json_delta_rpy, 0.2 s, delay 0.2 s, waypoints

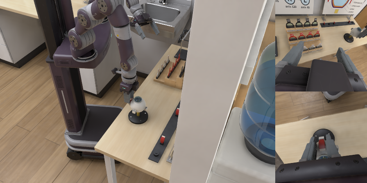R 306 -349 113, -3 0 -100, 36 93 -1, 28. L 383 52 243, 53 -65 -54, -73 -68 11, 94. Base. Camera 455 -1317 1062, -8 73 -68, 99 10 -1

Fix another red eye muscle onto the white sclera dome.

{"right": {"position": {"x": 14.0, "y": 5.1, "z": 39.5}, "rotation": {"roll": -2.2, "pitch": -0.4, "yaw": 5.0}, "grip": 0.38}, "left": {"position": {"x": -0.1, "y": 0.6, "z": 0.0}}, "base": {"forward": -0.1, "left": 0.0, "turn_left": 0.0}}
